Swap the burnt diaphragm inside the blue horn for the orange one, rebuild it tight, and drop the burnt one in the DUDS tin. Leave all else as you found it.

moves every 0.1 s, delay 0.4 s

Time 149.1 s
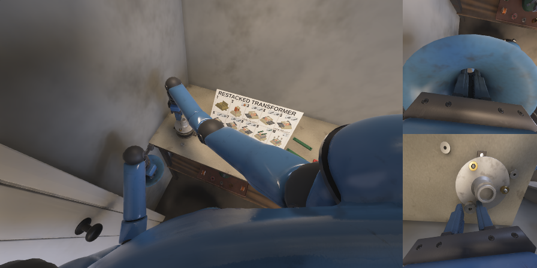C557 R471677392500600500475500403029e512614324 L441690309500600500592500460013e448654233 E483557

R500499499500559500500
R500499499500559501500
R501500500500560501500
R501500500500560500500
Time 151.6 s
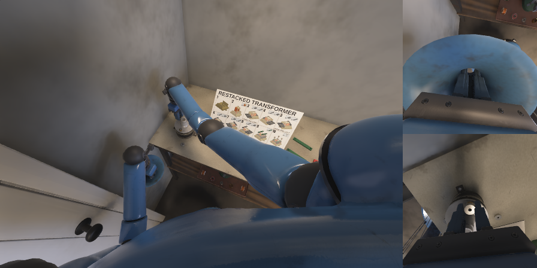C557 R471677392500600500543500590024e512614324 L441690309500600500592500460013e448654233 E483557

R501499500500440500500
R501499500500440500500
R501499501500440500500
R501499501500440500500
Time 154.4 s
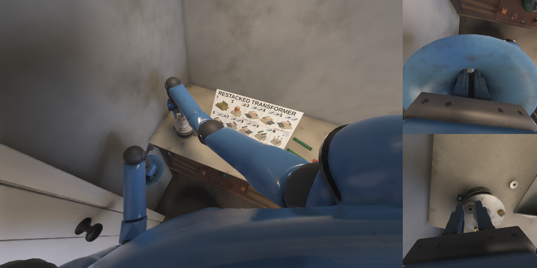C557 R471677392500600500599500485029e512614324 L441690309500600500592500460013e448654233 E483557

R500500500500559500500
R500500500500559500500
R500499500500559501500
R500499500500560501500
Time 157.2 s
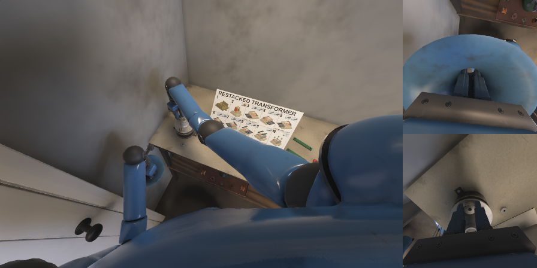C557 R471677392500600500572500570024e512615323 L441690309500600500592500460013e448654233 E483557

R500500499500450500500
R500500499500442500500
R501500500500441500500
R501500500500440500500
R500500500500440500500
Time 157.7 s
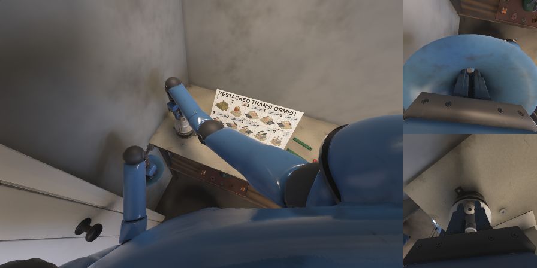C557 R471677392500600500561500579024e512615323 L441690309500600500592500460013e448654233 E483557

R500500500500441500500
R500500500500441500500
R500500500500440500500
R500500500500440500500
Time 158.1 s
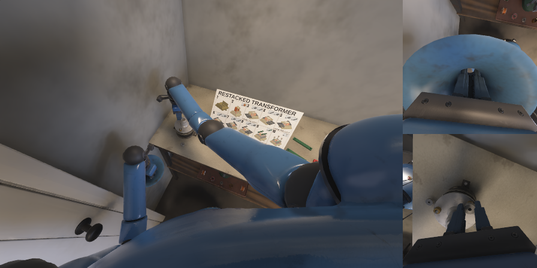C557 R471677392500600500477500597024e512615324 L441690309500600500592500460013e448654233 E483557

R500500500500441500500
R500500500501441500500
R500500500501440500500
R500500500500440500500
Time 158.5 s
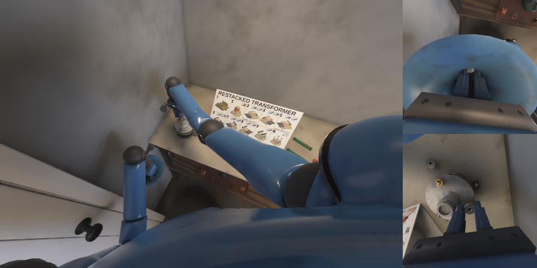C557 R471677392500600500409500542024e512614324 L441690309500600500592500460013e448654233 E483557

R500500500500441500500
R500500500500441500500
R500500500500440500500
R500500500500440500500
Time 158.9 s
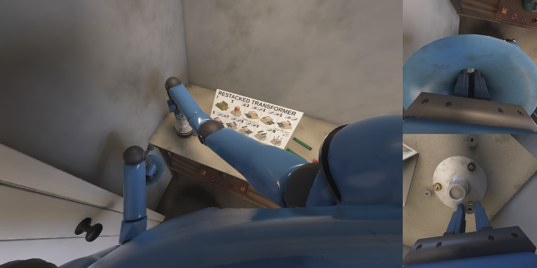C557 R471677392500600500411500455024e512615323 L441690309500600500592500460013e448654233 E483557

R500500500500441500500
R500500500500441500500
R500500500500440500500
R500500500500440500500
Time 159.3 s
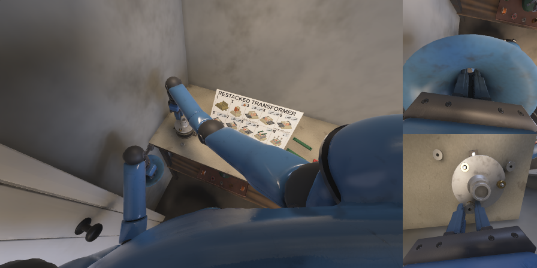C557 R471677392500600500479500402024e512615324 L441690309500600500592500460013e448654233 E483557

R500500499500441500500
R500500499500441500510
R500500499500440500505
R500500499500444500500
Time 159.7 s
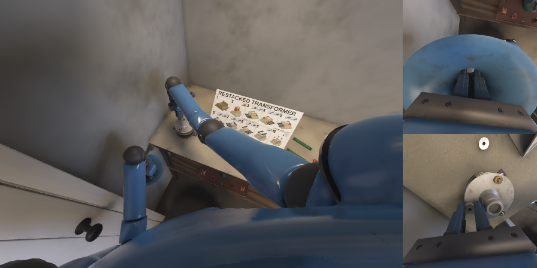C557 R471677392500600500572500430024e512614324 L441690309500600500592500460013e448654233 E483557

R500500500500466500500
R500499500500492500500
R500499500500521501500
R499500501500544501500
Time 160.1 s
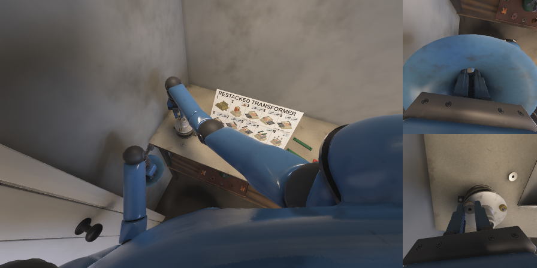C557 R471677392500600500600500502030e512614324 L441690309500600500592500460013e448654233 E483557

R500500501500554500500
R500499500500555499500
R500499499500556500500
R500499500500556500500
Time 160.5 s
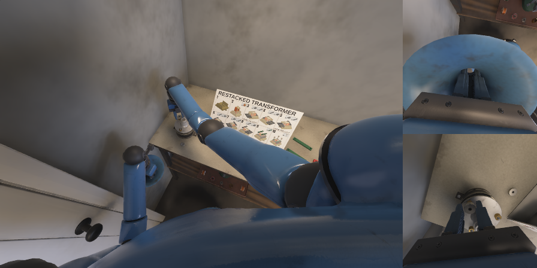C557 R471677392500600500598500518029e512614324 L441690309500600500592500460013e448654233 E483557

R501500500500555500500
R500499500500555500500
R500500499500555500500
R500500500500555500500
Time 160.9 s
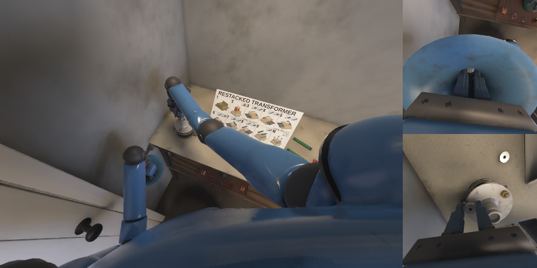C557 R471677392500600500580500440029e512614324 L441690309500600500592500460013e448654233 E483557

R500500500500556500500
R500499500500556500500
R500499499500555500500
R500499500500555500500
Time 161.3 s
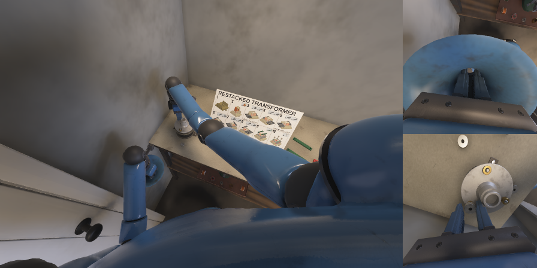C557 R471677392500600500509500400029e512614324 L441690309500600500592500460013e448654233 E483557

R500500500500556500500
R500500500500556500500
R500500499500555500500
R500499500500555501500
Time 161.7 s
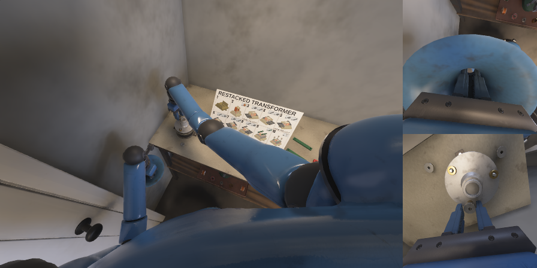C557 R471677392500600500432500427029e512614324 L441690309500600500592500460013e448654233 E483557

R500499500500556501500
R501500500500556500500
R500500499500555500500
R500500499500555500500
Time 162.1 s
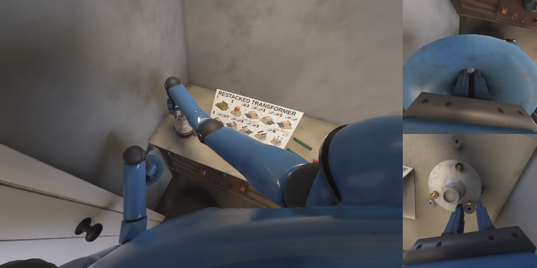C557 R471677392500600500401500512029e512614324 L441690309500600500592500460013e448654233 E483557

R500500500500556500500
R500499500500556500500
R500499500500555500500
R500500500500552500471
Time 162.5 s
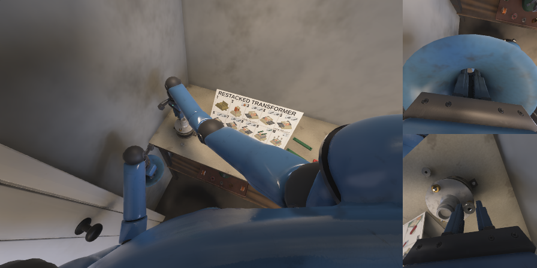C557 R471677392500600500435500576029e512614324 L441690309500600500592500460013e448654233 E483557

R501500500500534500500
R501499499500514500500
hold
hold
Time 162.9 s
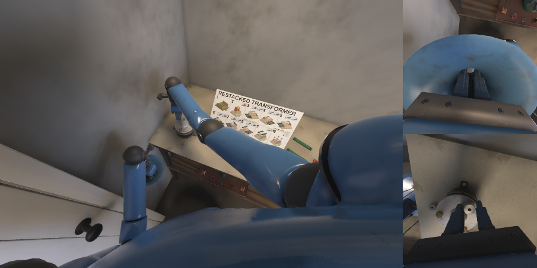C557 R471677392500600500513500599029e512614324 L441690309500600500592500460013e448654233 E483557

hold
hold
hold
hold
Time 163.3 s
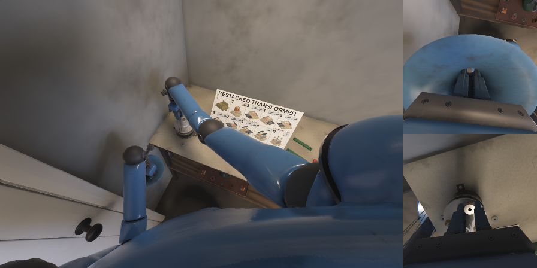C557 R471677392500600500543500590022e512614324 L441690309500600500592500460013e448654233 E483557

R501499500
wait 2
R501498499500477500500
R501498499500454500500
R501498499500445500500
R501498499500444500500
R501498499500444500500
R501498500500444500500
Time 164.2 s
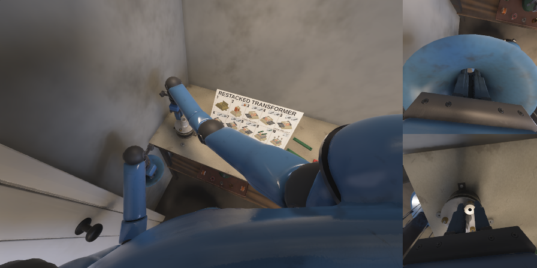C557 R471677392500600500520500598022e512614324 L441690309500600500592500460013e448654233 E483557

R501498500500444500500
R501498500500445500500
R501498500500445500500
R501498500500444500500
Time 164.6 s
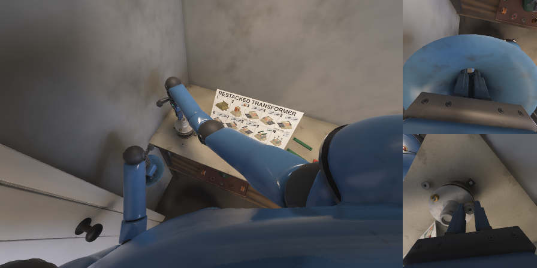C557 R471677392500600500440500580022e513615323 L441690309500600500592500460013e448654233 E483557

R501498500500444500500
R500498500500444500500
R500498500500444500500
R500498500500444500500
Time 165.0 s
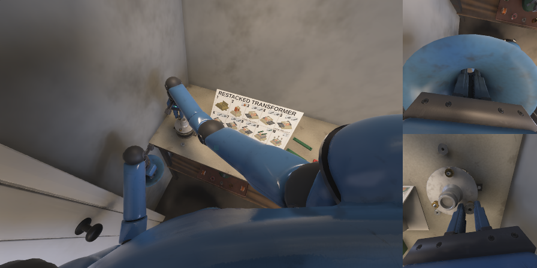C557 R471677392500600500400500509022e513615323 L441690309500600500592500460013e448653233 E483557

R500498500500444500500
R500498500500444500500
R500498500500444500500
R500498499500444500500
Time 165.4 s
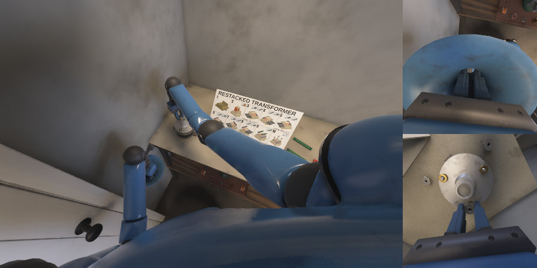C557 R471677392500600500427500432022e512615323 L441690309500600500592500460013e448654233 E483557

R500498499500444500500
R500500499500444500500
R501500499500445500500
R500499499500445500500
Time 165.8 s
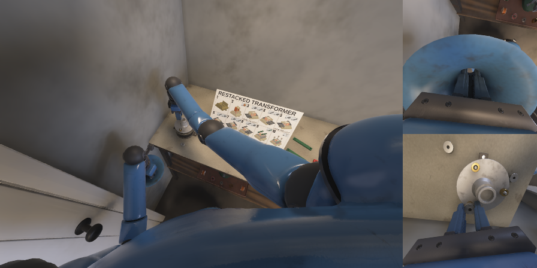C557 R471677392500600500503500400022e512614324 L441690309500600500592500460013e448654233 E483557

R500498499500444500500
R500498499500444500500
R501498500500444500500
R501498500500448500500
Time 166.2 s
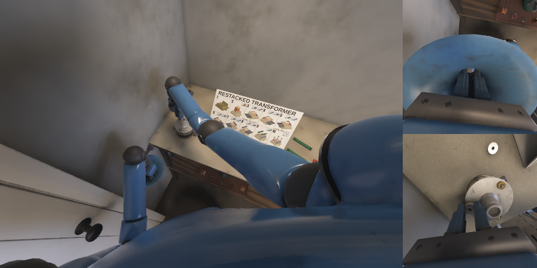C557 R471676392500600500576500435022e512615323 L441690309500600500592500460013e448654233 E483557

R500498500500468500500
R500499500500489500500
R500500500500498500500
hold
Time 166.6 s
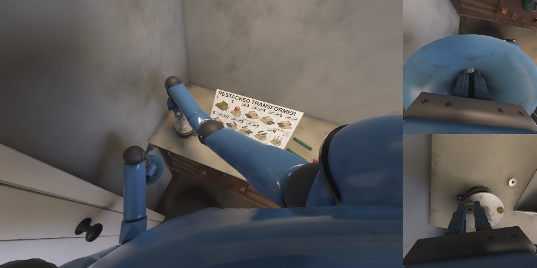C557 R471676392500600500599500513022e512615323 L441690309500600500592500460013e448654233 E483557

R500497499
R500484499
R502473498500501500500
R513474490500506500500
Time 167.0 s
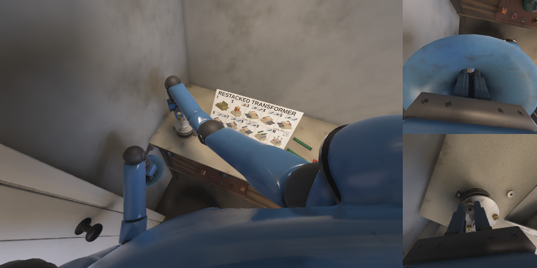C557 R471675392500600500595500532022e512615323 L441690309500600500592500460013e448654233 E483557

R526482480500511500500
R536493473501515501500
R542501470503517502500
R544510468503518503500
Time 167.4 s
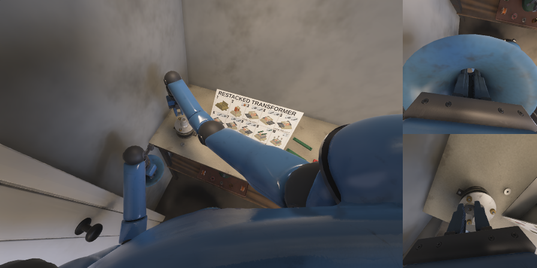C557 R472668391500600500595500530022e513615323 L441690309500600500592500460013e448654233 E483557

R543518468503518502500
R541525468501518501500
R541529469498517500500
R540531470495516498500
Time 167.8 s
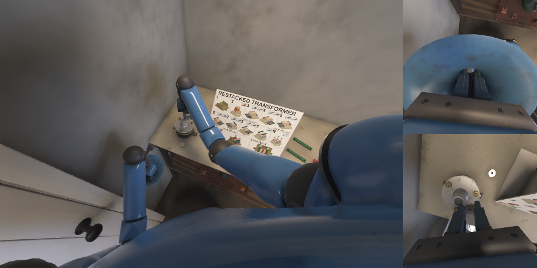C557 R488665380498600504600502508022e522631312 L441690309500600500592500460013e448654233 E483557

R538532470494516497500
R537531471496516498500
R535530473498515499500
R528527478499512500500
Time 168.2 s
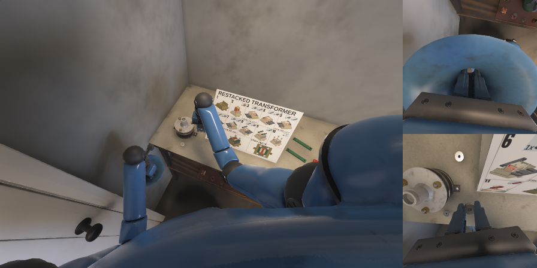C557 R506676366497600505598503482022e535645296 L441690309500600500592500460013e448654233 E483557

R520523484500509500500
R512518491
R505513497
R501508500
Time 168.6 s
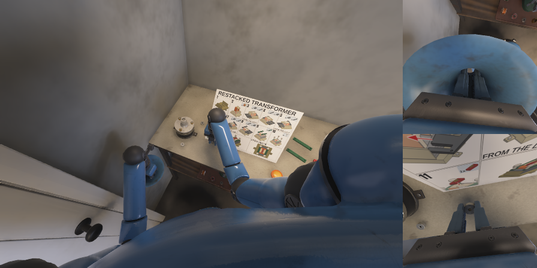C557 R521690354500600500592500460022e544651282 L441690309500600500592500460013e448654233 E483557

R500504500500500500514
R500502500
hold
hold
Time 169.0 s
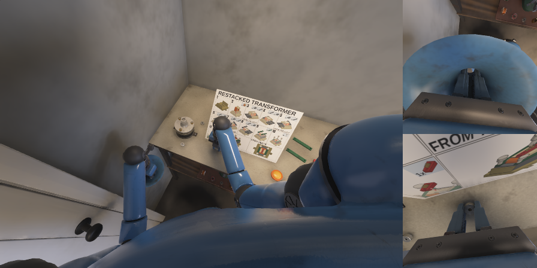C557 R526697351500600500589500455022e547652275 L441690309500600500592500460013e448654233 E483557

hold
hold
hold
R500500499
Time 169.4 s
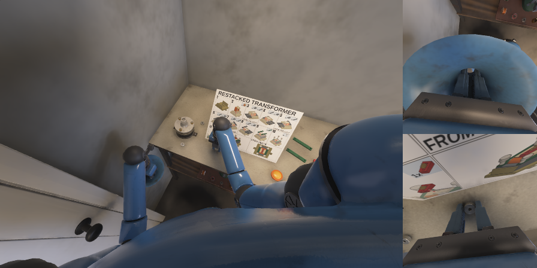C557 R526698351500600500589500455036e547652275 L441690309500600500592500460013e448654233 E483557

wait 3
R500491500
R498481501500500500510
R490473507
R480469514501499500500
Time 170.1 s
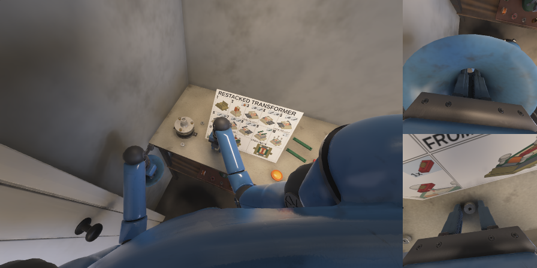C557 R526698351500600500589500455036e547652275 L441690309500600500592500460013e448654233 E483557

R470468521503499501500
R462469526505498502500
R459470528506498503500
R460470528505498503500
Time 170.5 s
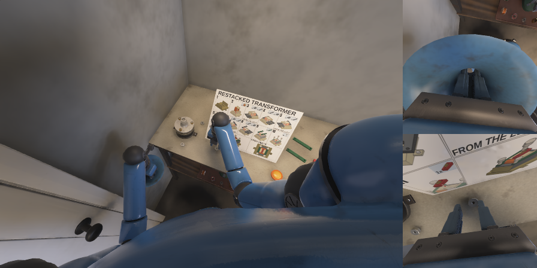C557 R523689353500600500589500455036e546652278 L441689309500600500592500460013e448654233 E483557

R460471528503498502500
R458474528500498501500
R457482528496498499500
R457491528493498497500
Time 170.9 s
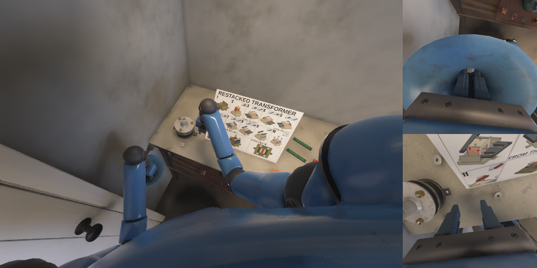C557 R507676364497600507590506457046e539648290 L441690309500600500592500460013e448653233 E483557

R464502524494498497500
R473510518497498498500
R486517509
R496519502
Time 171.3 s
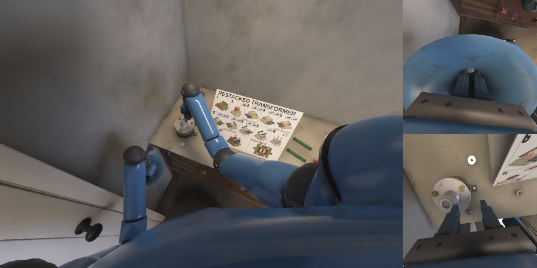C557 R488667377497600504592504460046e527637306 L441689309500600500592500460013e448654233 E483557

R501517499
R501511499
R501507500
R500504500500500500460
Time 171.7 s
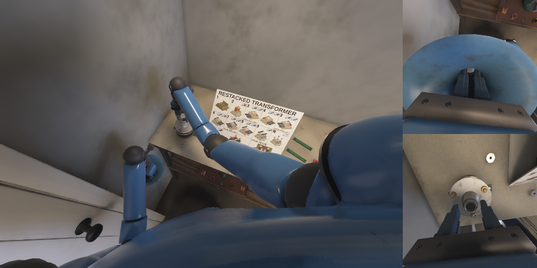C557 R478672383500600500592499462046e518626315 L441690309500600500592500460013e448653233 E483557

R500502500500500500460
R501500500500500500460
R501499500500500500460
R500499500500500500490
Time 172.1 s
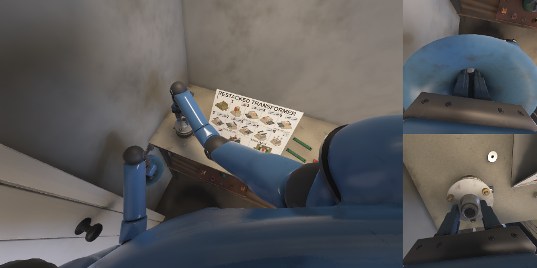C557 R478676383500600500592500462046e518627315 L441690309500600500592500460013e448654233 E483557

R500499500500500500490
R500499500500500500490
hold
hold
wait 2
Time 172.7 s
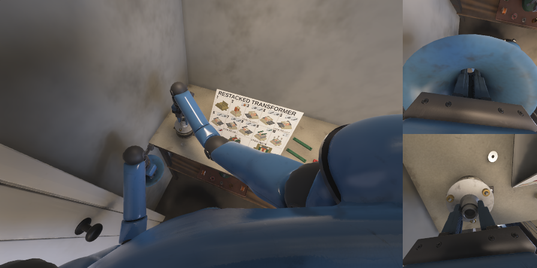C557 R478677383500600500592500462035e518627315 L441690309500600500592500460013e448654233 E483557

hold
R500486499
R502474498501500500500
R509474490502500501500
R518481479504500502500
R524489472506500504500
R527496469508500505500
R528501468508500504500
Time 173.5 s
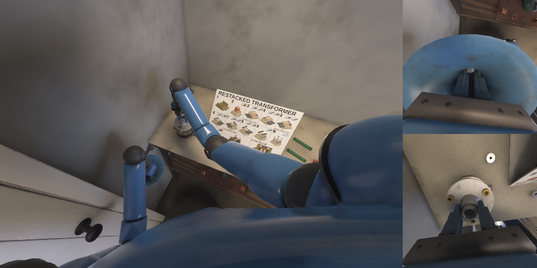C557 R479670382500600501592501462035e519627314 L441690309500600500592500460013e448654232 E483557

R527503468506500503500
R524512471502500501500
R521523475497500498500
R514533483493500496500
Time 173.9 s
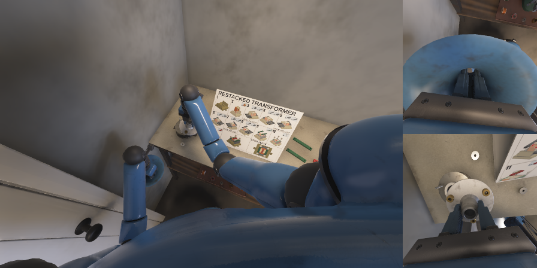C557 R490666369493599513592511462035e530642298 L441689309500600500592500460013e448654233 E483557

R508539490492500495500
R504539494492500496500
R503533495493500497500
R502523497496500498500
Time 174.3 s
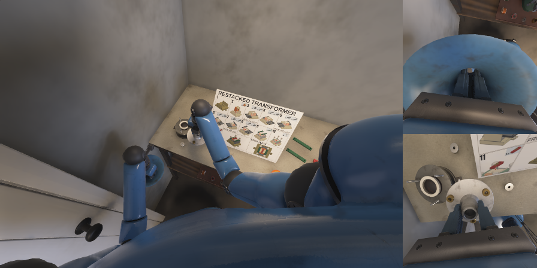C557 R499674359494599512592510462035e536648288 L441689309500600500592500460013e448654233 E483557

R501514499
R500507499
R500503499500500500511
R500501500
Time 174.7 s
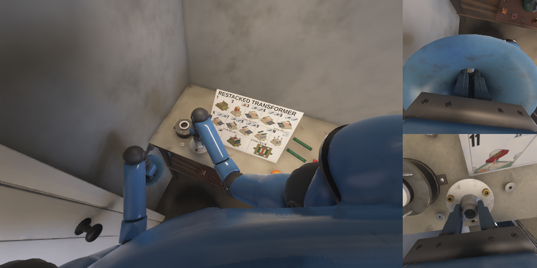C557 R501690356500600500592500462035e537648286 L441690309500600500592500460013e448653232 E483557

hold
R500499500
hold
hold
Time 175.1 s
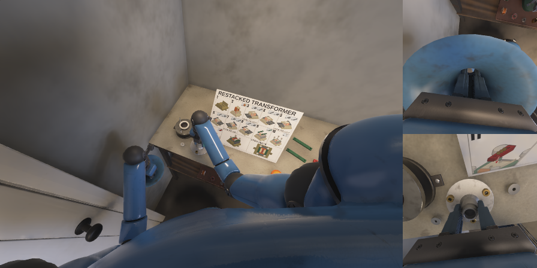C557 R501693356500600500592500462035e537649286 L441690309500600500592500460013e448654233 E483557

hold
hold
hold
R500486500
R499471501501500500520
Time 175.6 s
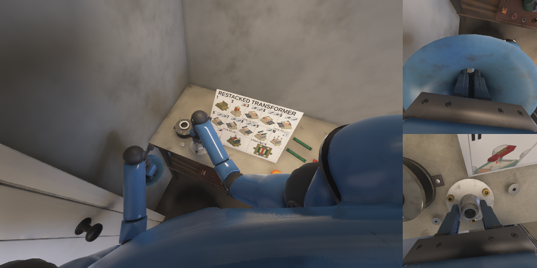C557 R501693356500600500592500462046e537649286 L441690309500600500592500460013e448654233 E483557

R495464506503500501500
R489465512504500502500
R480474523501500501500
R472484532496500498500
R469493537
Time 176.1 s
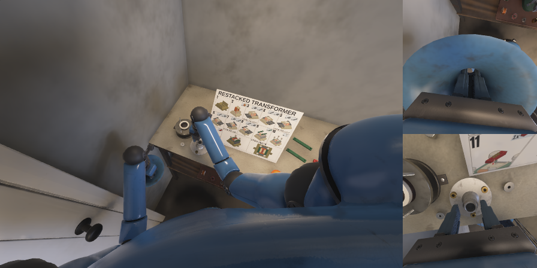C557 R501685357500600501592501462046e537648287 L441690309500600500592500460013e448654233 E483557

R469498537
R473500532
R478499525
R485500517
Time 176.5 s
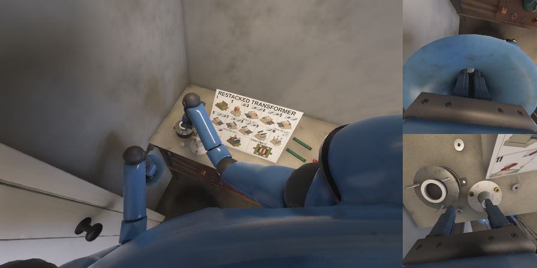C557 R491675368500600500592500462066e529642299 L441689309500600500592500460013e448654233 E483557

R490501511
R495501506
hold
hold
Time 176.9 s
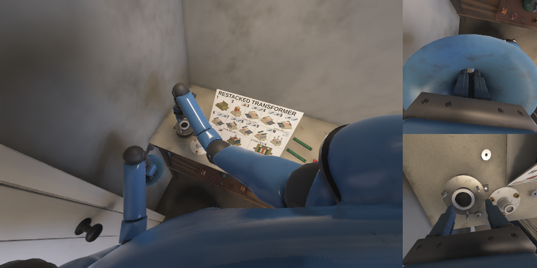C557 R480675381500600500592500462066e520631312 L441690309500600500592500460013e448654233 E483557

hold
R501510500
R500520500500500500497
R500521500
R500515500
